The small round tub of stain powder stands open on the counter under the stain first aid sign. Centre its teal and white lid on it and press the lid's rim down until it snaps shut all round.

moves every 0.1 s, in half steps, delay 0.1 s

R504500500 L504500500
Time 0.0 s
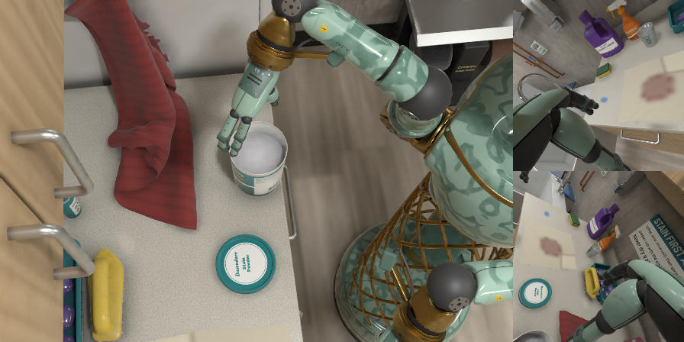C567 R500715357500600500438500421081t513490603i518589604m503590605e558694360 L541737277500600500562500578081t513510603i518411604m503411605e612700304

Rt500499500i500502500
Rt500493497i500508496m500505498
Rt500486493i500516491m500512493
Rt499483489i500521487m500515491
Rt500485488i500515489m500514490
Ri500511491m500510492
Ri500506493m500507494
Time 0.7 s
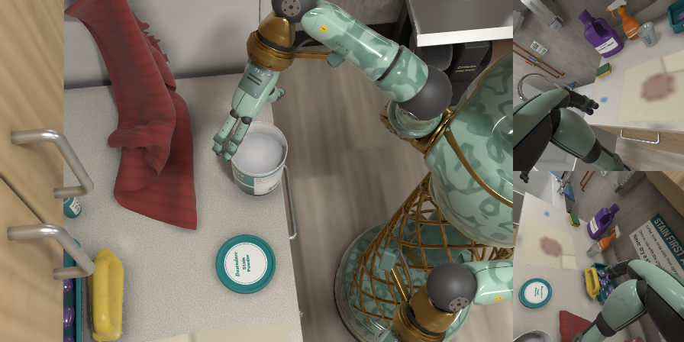C567 R500715357500600500438500421081t512473594i518606595m503604597e558694360 L541737277500600500562500578081t513510603i518411604m503411605e612700304

Ri500502497
Ri500500499
Re501498508
Re509492521
Re512488529
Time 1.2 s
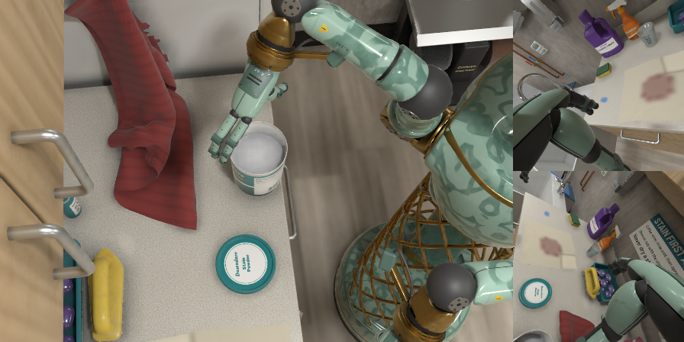C567 R500715357501600500438500422081t513469589i518610590m503611591e558693360 L541737277500600500562500578081t513510603i518411604m503411605e612700304

Re512488533
Re510490531
R503516488
R500542472500500502500
R499566458
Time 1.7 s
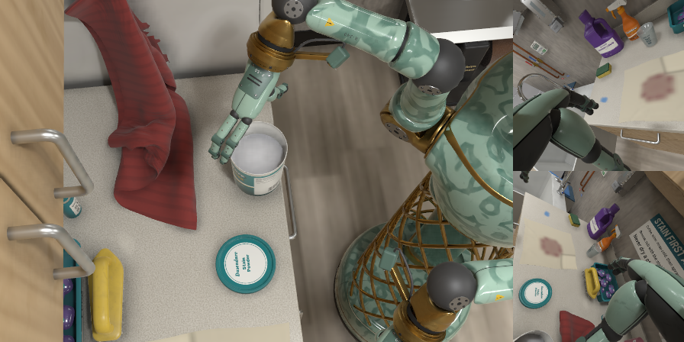C567 R500716357500600500438500421081t513469589i518610590m503611591e563691367 L541737278500600500562500578081t513510603i518411604m503411605e612700303

R500580448500500504500e512518447
R500588448e509518451
R499590450502500504500e506510476
R499590454e499506486
R501592458500500504500e489508485
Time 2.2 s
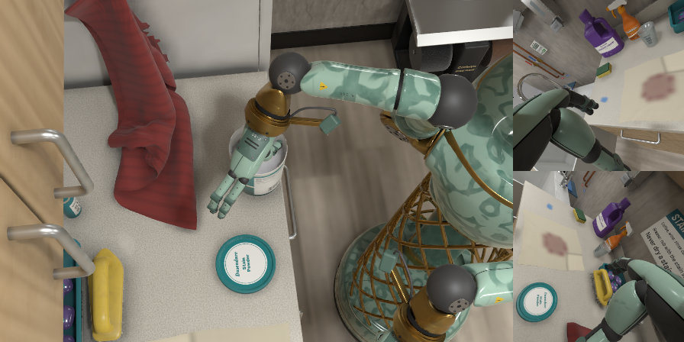C567 R499736344498600501438499422081t513469589i518610590m503611591e566694357 L541737277500600500562500578081t513510603i518411604m503411605e612700304

R501594460e479506491
R499596462500500502500e467506490
R498598466500500504500e457510487
R500598470
R503590480
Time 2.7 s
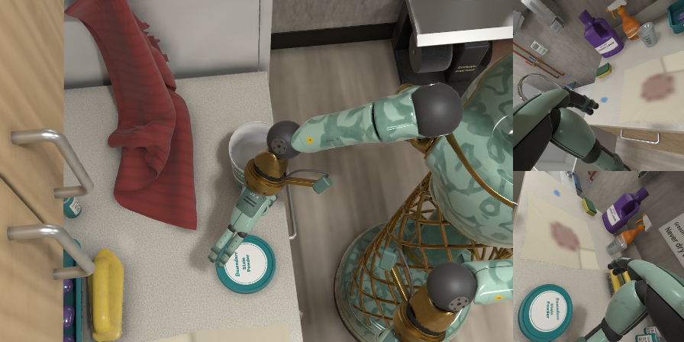C567 R498765332495600501438498421081t513469589i518610590m503611591e560696354 L541737277500600500562500578081t513510603i518411604m503411605e612700304

R503580488500500502500
R502560496500500504500 L506500502
R504540498
R504520500500500502500
R502506500
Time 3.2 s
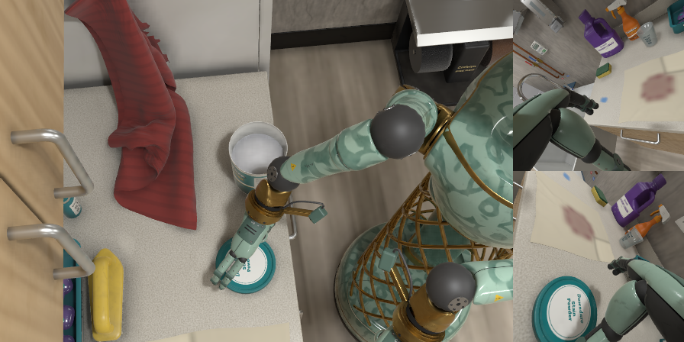C567 R498785329494600501438497422081t513469589i518610590m503611591e550701349 L541737277500600500562500578081t513510603i518411604m503411605e612700304

hold
hold
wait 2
R504500500
R508498501
hold
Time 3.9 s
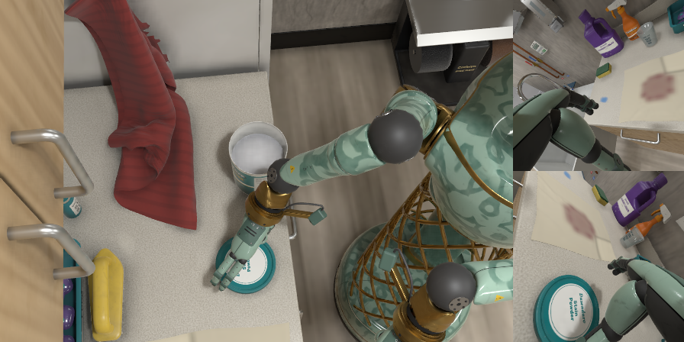C567 R498786329494600501438497422081t513469589i518610590m503611591e549702348 L541737277500600500562500578081t513510603i518411604m503411605e612700304

hold
hold
R502534502t500501501i500498502m500498502
R500564504t500502501i500498501m500499500
R500560504502500500500t500506504i500495503m500497501
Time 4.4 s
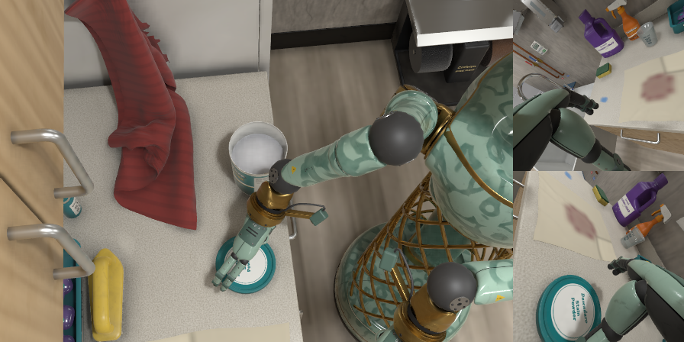C567 R498786329493600501438497422081t513469589i518610590m503611591e548704346 L541737277500600500562500578081t513510603i518411604m503411605e612700304

R502540500t500501501i500498501m500499500
R504520500t500504504i500496503m500497502
Rt500508505i500494503m500496502
Rt500499499i500502499m500500501
hold
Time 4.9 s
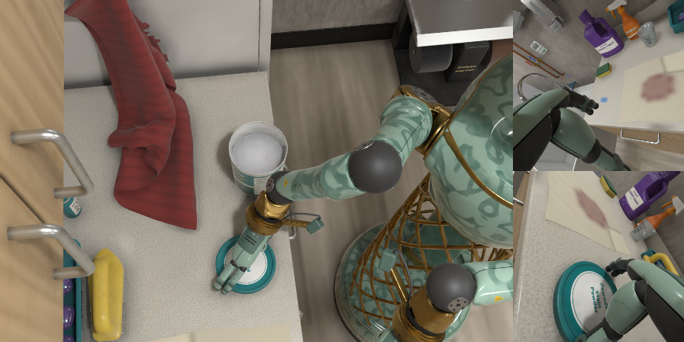C567 R498798329494600502438498422081t513474594i518604594m503607593e544711341 L541737277500600500562500578081t513510603i518411604m503411605e612700304

Rt500494497i500504498m500498503
Rm500489508
Rt500498499m500488508
Rm500488508
Rt500502501i500498502m500501499
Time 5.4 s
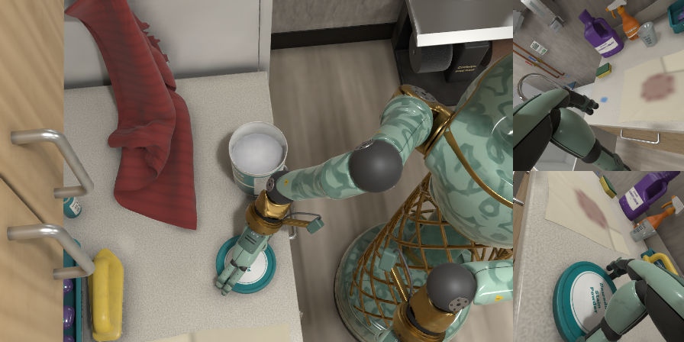C567 R498798329494600502438498422081t513471591i518607592m503600599e544711341 L541737277500600500562500578081t513510603i518411604m503411605e612700304

Rt500505503i500495503m500500498
Rt500506504i500495503m500499498
hold
hold
hold
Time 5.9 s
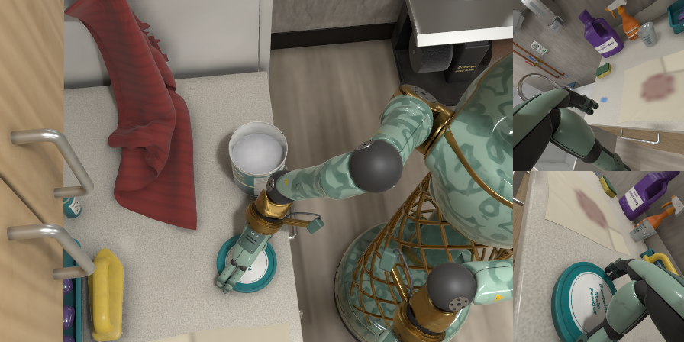C567 R498798329494600502438498422081t513475594i518602595m503599599e544711341 L541737277500600500562500578081t513510603i518411604m503411605e612700304

R504500500
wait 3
R502502500
hold
hold
R504500502t500501500m501498501
hold
hold
Rt500501501m500498501
hold
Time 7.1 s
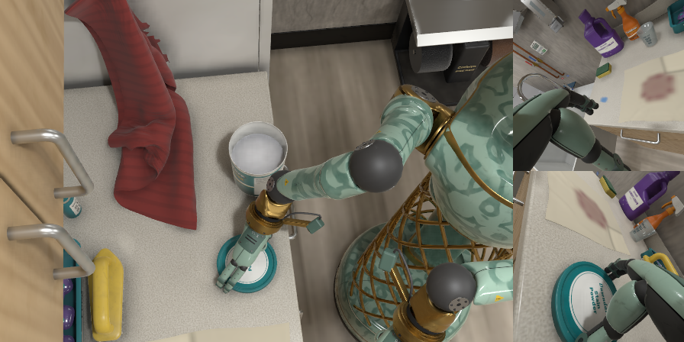C567 R498798329494600502438498422081t513475594i518602595m503599599e544711341 L541737277500600500562500578081t513510603i518411604m503411605e612700304

hold
R502500500
hold
R502498500i500499501
hold
R504498500
Rm500498501
Rt501501501i500498501m500496502
hold
